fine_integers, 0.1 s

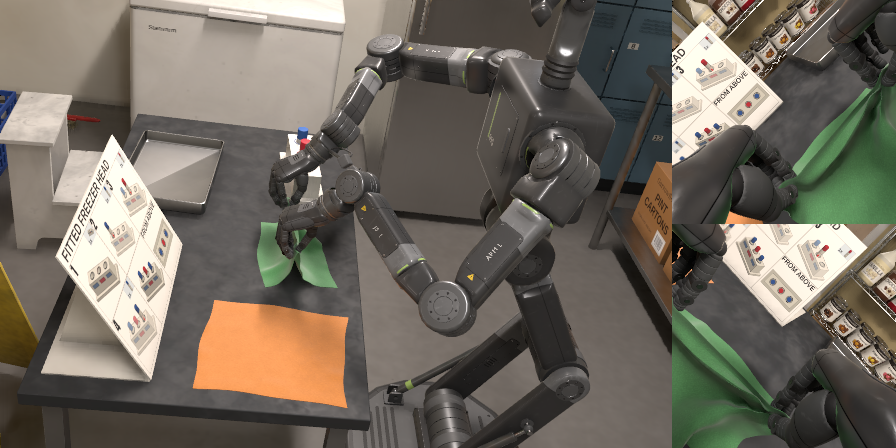R 498 -98 73, 7 3 -100, 95 30 8, 1, tips 15 30 124, 20 45 124, 4 47 125, -12 47 122, -28 49 110. L 475 81 81, 5 -1 -100, -98 21 -5, 0, tips 15 -36 124, 21 -51 125, 4 -49 125, -13 -47 121, -27 -49 110. Base. Camera 566 1407 1033, -11 -83 -55, -99 4 14
49766,-9837,7289,18307,24973,1000,105,1527,3010,12416,2029,4528,12385,448,4701,12508,-1228,4736,12177,-2805,4862,10952,47456,8070,8100,-19471,24178,-608,0,1533,-3640,12387,2121,-5092,12549,394,-4924,12509,-1291,-4670,12123,-2712,-4938,10955,0,0,0

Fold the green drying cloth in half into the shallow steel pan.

49765,-9891,7271,18302,24970,990,0,1538,3755,12228,2013,4343,12301,458,4530,12420,-1228,4730,12178,-2796,4858,10952,45998,7341,5894,-19457,24201,-597,50,1546,-4160,12206,2102,-4556,12427,405,-4899,12499,-1288,-4653,12114,-2704,-4934,10955,-2,-4,-2
